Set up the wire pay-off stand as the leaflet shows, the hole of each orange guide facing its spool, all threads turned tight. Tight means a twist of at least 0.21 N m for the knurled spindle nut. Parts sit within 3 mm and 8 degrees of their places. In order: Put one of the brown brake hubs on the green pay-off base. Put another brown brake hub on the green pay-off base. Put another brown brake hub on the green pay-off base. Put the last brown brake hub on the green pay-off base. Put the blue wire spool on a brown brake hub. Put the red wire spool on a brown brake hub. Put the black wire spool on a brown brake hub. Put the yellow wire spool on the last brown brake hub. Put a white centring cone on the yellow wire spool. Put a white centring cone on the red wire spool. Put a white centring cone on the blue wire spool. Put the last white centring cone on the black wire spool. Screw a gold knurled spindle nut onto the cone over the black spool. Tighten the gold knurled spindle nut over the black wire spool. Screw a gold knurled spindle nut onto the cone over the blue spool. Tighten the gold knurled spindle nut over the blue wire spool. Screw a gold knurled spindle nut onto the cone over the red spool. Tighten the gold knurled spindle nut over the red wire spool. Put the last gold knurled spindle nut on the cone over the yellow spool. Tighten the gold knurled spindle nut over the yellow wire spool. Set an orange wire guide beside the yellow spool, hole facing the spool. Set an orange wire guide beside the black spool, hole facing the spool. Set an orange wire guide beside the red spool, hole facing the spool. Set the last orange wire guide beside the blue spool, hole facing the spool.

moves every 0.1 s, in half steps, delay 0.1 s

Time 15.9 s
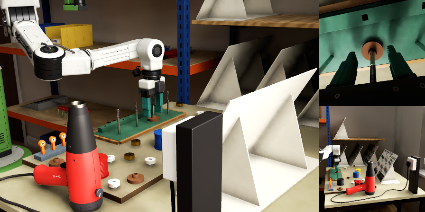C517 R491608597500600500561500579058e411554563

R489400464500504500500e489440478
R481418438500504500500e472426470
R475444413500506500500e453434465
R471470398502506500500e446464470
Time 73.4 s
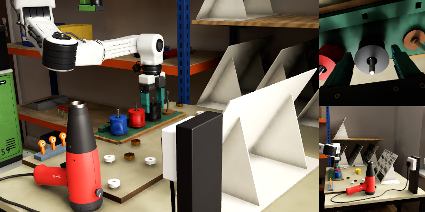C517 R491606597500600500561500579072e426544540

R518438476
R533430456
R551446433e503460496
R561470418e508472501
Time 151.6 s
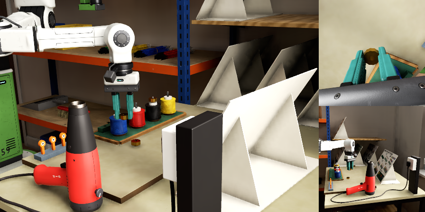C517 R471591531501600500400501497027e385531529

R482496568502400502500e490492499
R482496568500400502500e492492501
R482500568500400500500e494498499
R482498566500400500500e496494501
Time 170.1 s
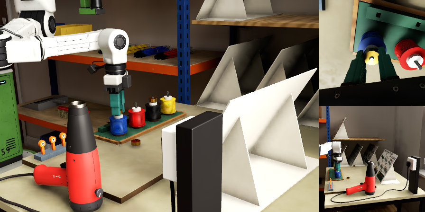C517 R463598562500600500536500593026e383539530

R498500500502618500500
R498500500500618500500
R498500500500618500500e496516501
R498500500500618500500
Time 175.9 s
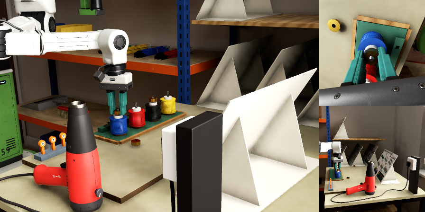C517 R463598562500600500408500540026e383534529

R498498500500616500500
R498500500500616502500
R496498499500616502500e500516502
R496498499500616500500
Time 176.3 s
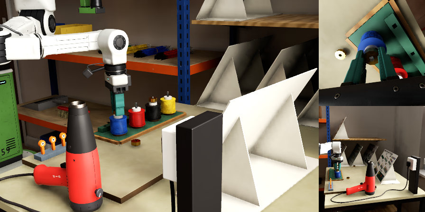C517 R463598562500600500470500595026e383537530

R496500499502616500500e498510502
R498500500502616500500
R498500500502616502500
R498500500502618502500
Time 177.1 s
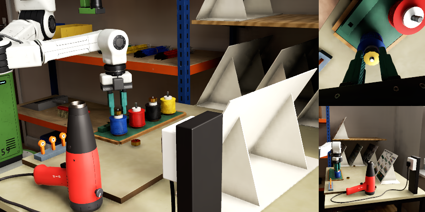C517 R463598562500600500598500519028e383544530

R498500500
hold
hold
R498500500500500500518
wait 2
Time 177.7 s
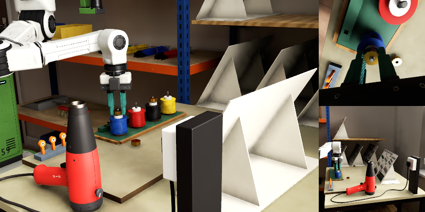C517 R463598562500600500600500498026e383545531

hold
hold
hold
hold
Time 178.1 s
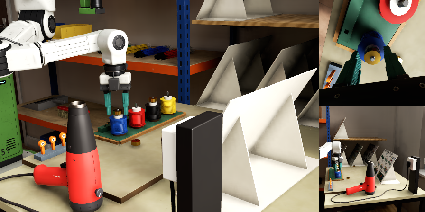C517 R463598562500600500600500498044e382545531

hold
R500492500
R502482500
R505468495500490500500
R512458486500472500500
R523458471500448500500
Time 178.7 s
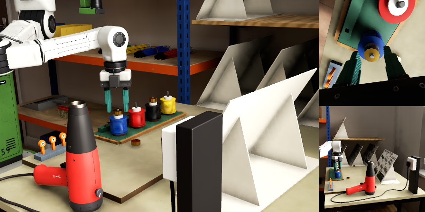C517 R463595561500600500600500501044e383543530

R533468456500424500500e521468497
R541484445500410500500e523474497
R545500442500406500500
R542520448500406500500
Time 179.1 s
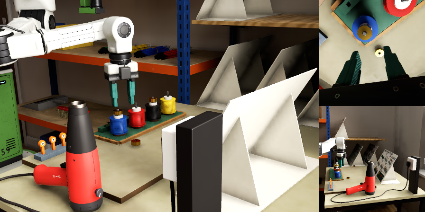C517 R470588553500600500587500548044e387537530

R535538457500406500500
R523552469498406500500e518516503
R513558484498406500500e506518503
R505550493498416498500e502514502
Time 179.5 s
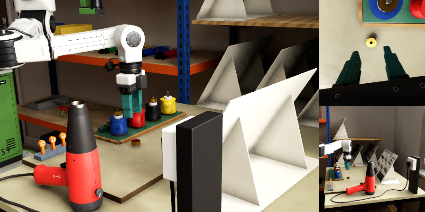C517 R477595543500600501537499593044e392540530

R502538498500434498500
R500522500500458500500
R498508500498482500500
hold
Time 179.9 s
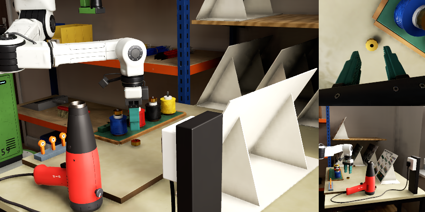C517 R478604542500600501489499599044e392542530

R500498500500500500500
hold
hold
R500514502e502500502
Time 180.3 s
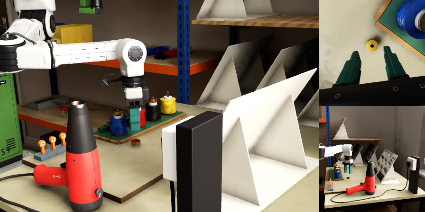C517 R478604542500600500487500599044e392542530

R500530502
R500548500
R500556500
R500548500
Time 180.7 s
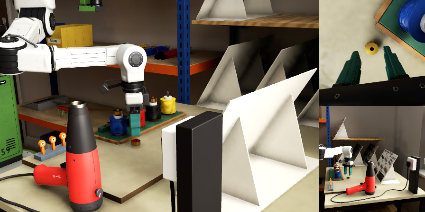C517 R478610542500600500487500599044e393544531

R500534500
R500518500
hold
hold
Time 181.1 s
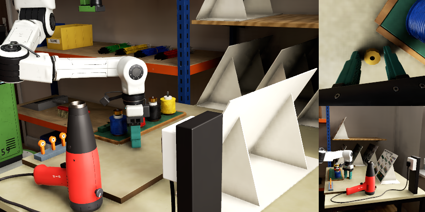C517 R478618542500600500487500599044e393549532

hold
R500498500500500500460
R500498500500500500460
R500500500500500500460
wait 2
R500498500500500500465
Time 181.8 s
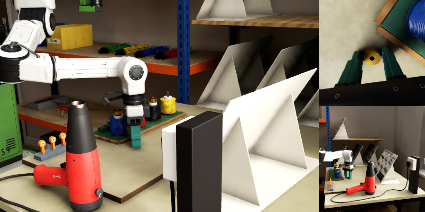C517 R478618542500600500487500599035e393549532

hold
hold
R500496500
R500488500
R500478502500490500500
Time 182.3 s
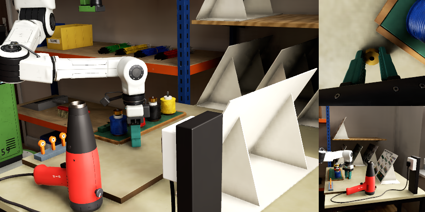C517 R478617542500600500487500599028e393549532

R500470500500470500500
R500462500500446500500e501460492
R498456502500424500500e499454492
R499450506500410500500e501450492
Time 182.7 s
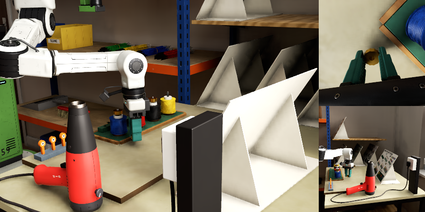C517 R478612542500600500467500594028e393544531

R499446508500406500500
R500444514500404500500
R499446522500404500500
R499452530500404500500e506464499
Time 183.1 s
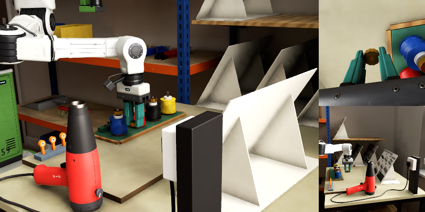C517 R478601544500600500415500553028e393535530

R498458540500404500500e504462499
R497466546500404500500e510468500
R498478552500404500500
R498484554500404500500
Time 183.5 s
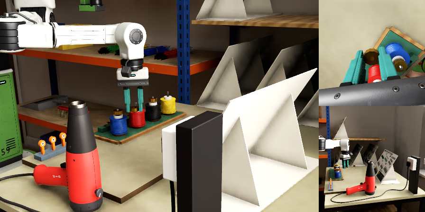C517 R477592552500600500401500486028e394528530

R498492556500404500500
R497496558500404500500e522492503
R497498558500404500500e522494501
R496500554500404500500e520498503
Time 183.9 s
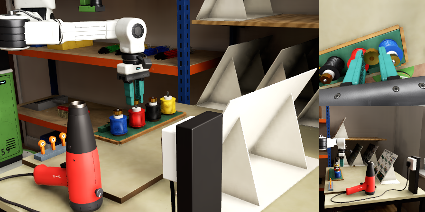C517 R477590564500600500434500425028e398526530

R496502550502406500500e520500503
R499500546502406500500e522498503
R498500538500404500500e518498503
R497504530500414500500e514498502
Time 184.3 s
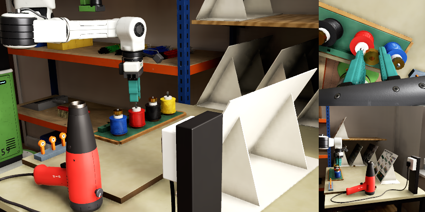C517 R477590575500600500497500400028e403526531

R499504520500434500500
R500500512500458500500
R499502506500480500500
hold
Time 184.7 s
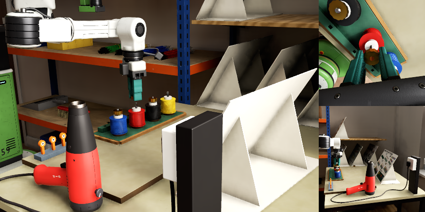C517 R477591579500600500546500411028e405526531

hold
hold
R500506500
R502514500
R502518500
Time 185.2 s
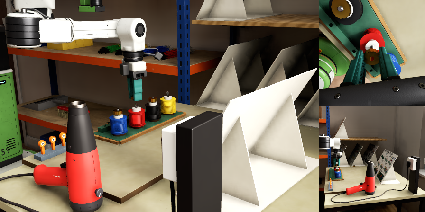C517 R477591580500600500548500412028e405526531

R500518500
R498520500
R500520500
R500514500
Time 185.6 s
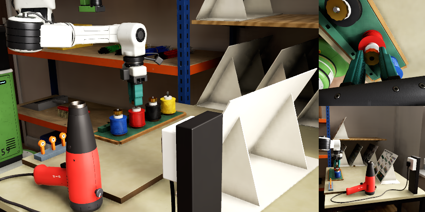C517 R477596579500600500548500412028e406529531

hold
hold
R498502500500548500500
R498502500500594500500e496510499
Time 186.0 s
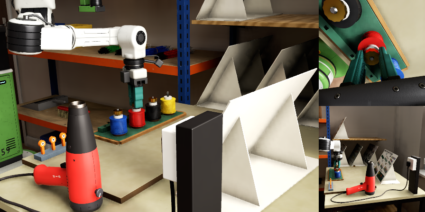C517 R477597579500600500548500412028e406530531

R498502500500614500500
R498502500500616500500
R498502500500618500500
R498502500502618500500e498516502
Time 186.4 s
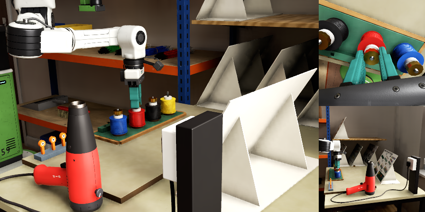C517 R477597579501600500475500403028e405533531

R498502500502616500500
R498502500500616500500
R498502500500616502500
R498502500502616502500e500518502
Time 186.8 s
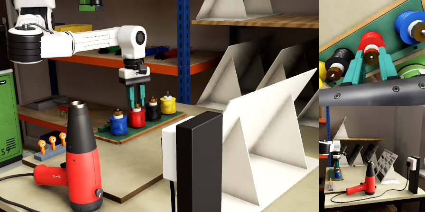C517 R477597580501600500411501454028e405537532

R498502500502616500500
R498502500500616500500
R498502500500618500500e499520504
R498502500500618500500
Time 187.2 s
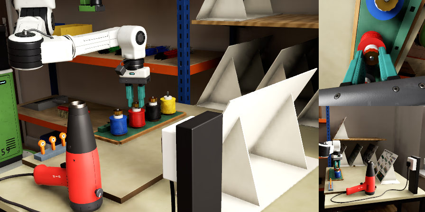C517 R477597580501600500407501536028e405541532

R498502500502616500500
R498502500502616500500e497522504
R498502500502616502500
R498502500502616502500
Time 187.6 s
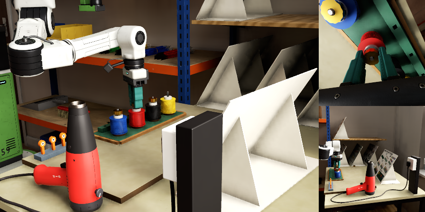C517 R477597580501600500466500594028e404546533

R498502500500616500500e500506502
R498502500500616500500e499484496
R498502500502616500500
R498502500502618500500e501512504
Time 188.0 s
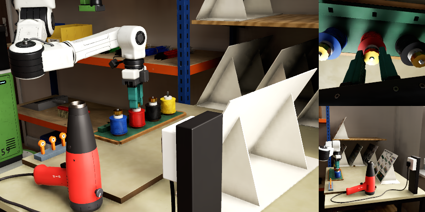C517 R477597579501600500547500588028e404547533

R498502500502618500500e499514504
R498502500502616500500e500486498
R498502500502616500500
R498502500500610500500e500506502
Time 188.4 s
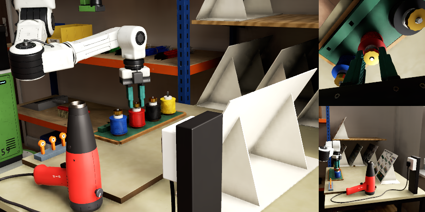C517 R477598580500600500597500523028e404547533

R498502500500570500500
R498502500500526500500
hold
hold
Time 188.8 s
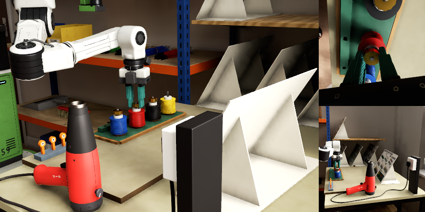C517 R477598580501600500596499471028e404548533

R498502500500500500510
R498502500500500500508
hold
hold
R500500500500492500500
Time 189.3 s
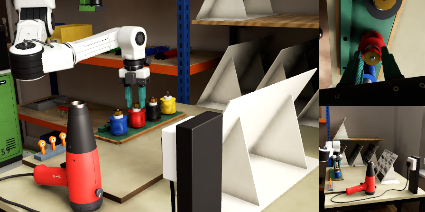C517 R477598579500600500596500471036e404548533

R500498500500452500500
R500498500500410500500e503478496
R500498500500388500500
R500498500500384500500
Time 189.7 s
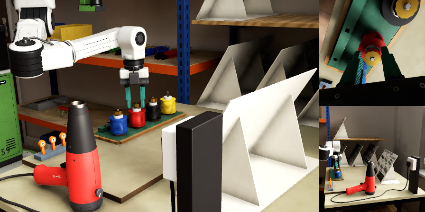C517 R477598579500600500599500514036e404546533

R500500500500384500500e503476496
R500500500500384500500
R500498500500384500500
R500498502500384500500e501478496
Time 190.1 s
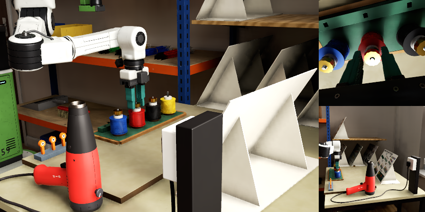C517 R477598579500600500555500584036e404541532

R500498502498384500500
R500500500498384500500
R500500500500384500500e502478498
R500500500500384500500
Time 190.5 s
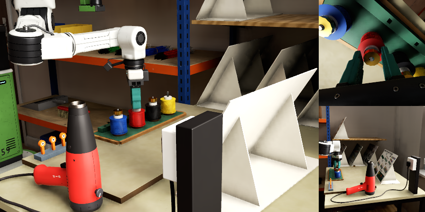C517 R477598580500600500474500597036e405538532

R500498500500384500500
R500498500500384500500
R500498500500384500500e500480498
R498500500500384500500
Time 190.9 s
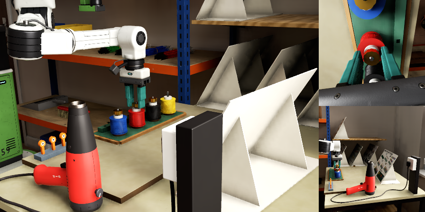C517 R477598579500600500410500545036e405534531

R500500500500384500500
R500500500500384500500e504484501
R500498500500384498500
R500498500500384498500
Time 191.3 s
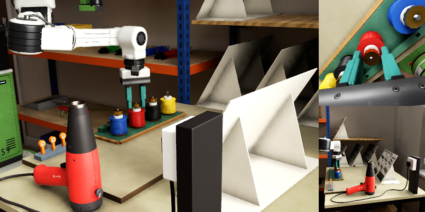C517 R477598579500600500407500462036e406530531

R498500500500384500500e502480498
R500500502500384500500
R500498500500384500500
R500498500500384498500
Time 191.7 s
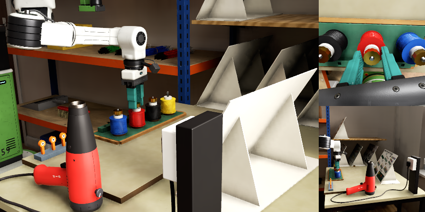C517 R477598580500600500467500406036e406527531

R500498500500384498500e498486500
R500500500500392500500
R500498500498432500500
R500498500500474500500
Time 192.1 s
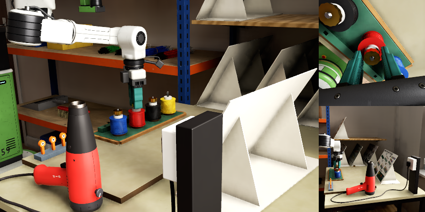C517 R477598580500600500543500410036e407524531

hold
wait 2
R500500500500500500464
hold
hold
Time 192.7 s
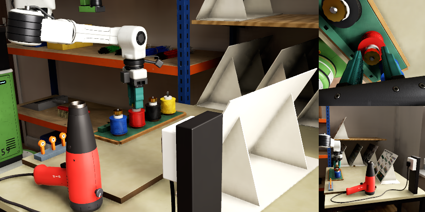C517 R477598579500600500548500412036e407524531

hold
hold
hold
R498500500500526500500
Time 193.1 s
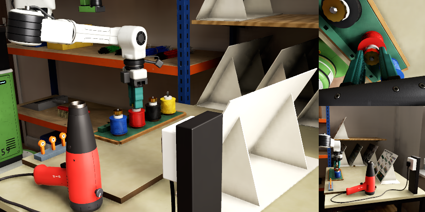C517 R477598579500600500548500412028e407524531

R498500500500570500500e498504500
R498500500500604500500
R498500500500614500500
R498500500500616500500e498510500
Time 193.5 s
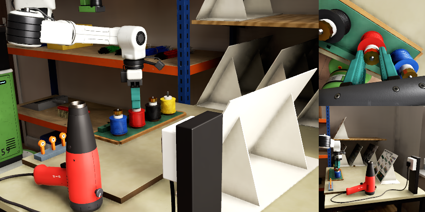C517 R477598579500600500496500400028e406525531

R498500500500616500500
R498500500500616502500
R498500500500616502500
R498500500500616500500e498512500
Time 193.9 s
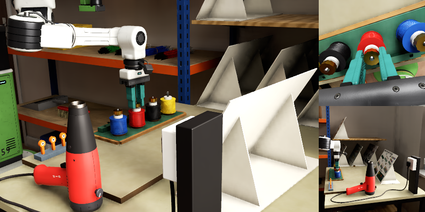C517 R477598580500600500423500437028e406528531

R498500500500616500500
R498500500500616500500
R498500500502616500500e500514502
R498500500502616500500
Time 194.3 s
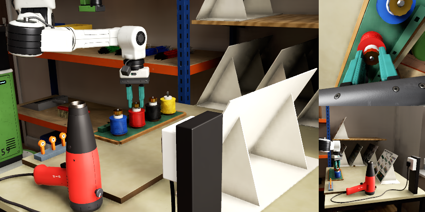C517 R477598580500600500401500516028e406532531

R498500500500618500500
R498500500500618502500e502518502
R498500500500616502500
R498500500500616500500e500516502
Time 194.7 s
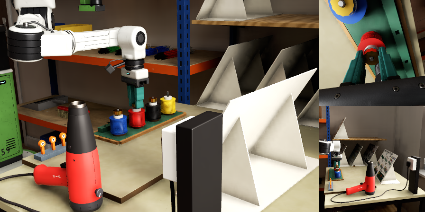C517 R477598580500600500447500585028e405535531

R498500500502616500500
R498500500502616500500e498516502
R498500500502616500500
R498500500500616500500
